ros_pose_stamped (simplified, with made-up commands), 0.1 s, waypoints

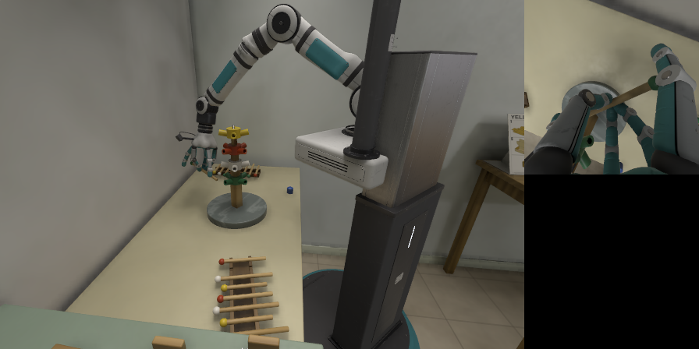R 521 400 171, -8 21 -97, 23 -95 -22, 6, tips 0 -11 146, 89 -29 145, 6 9 146, -6 9 146, -89 -29 145. Base. Camera -415 747 576, 75 -52 -41, -57 -82 0
pose: {position: {x: 0.5210, y: 0.3997, z: 0.1710}, orientation: {x: -0.986, y: -0.120, z: 0.025, w: 0.111}}
gripper: {position: 0.0061}
thumb: {thumb_x: 0.0000, thumb_y: -0.0112, thumb_z: 0.1458}
index: {index_x: 0.0887, index_y: -0.0290, index_z: 0.1451}
middle: {middle_x: 0.0060, middle_y: 0.0092, middle_z: 0.1455}
ring: {ring_x: -0.0060, ring_y: 0.0092, ring_z: 0.1457}
little: {little_x: -0.0893, little_y: -0.0293, little_z: 0.1452}
base: {forward: 0.0000, left: 0.0000, turn_left: 0.000}

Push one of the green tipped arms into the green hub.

pose: {position: {x: 0.5416, y: 0.3816, z: 0.1773}, orientation: {x: -0.981, y: -0.134, z: 0.009, w: 0.139}}
gripper: {position: 0.0196}
thumb: {thumb_x: 0.0000, thumb_y: 0.0198, thumb_z: 0.1207}
index: {index_x: 0.0895, index_y: -0.0289, index_z: 0.1452}
middle: {middle_x: -0.0081, middle_y: -0.0147, middle_z: 0.1246}
ring: {ring_x: 0.0081, ring_y: -0.0147, ring_z: 0.1247}
little: {little_x: -0.0892, little_y: -0.0294, little_z: 0.1453}
base: {forward: -0.0004, left: -0.0001, turn_left: 0.000}
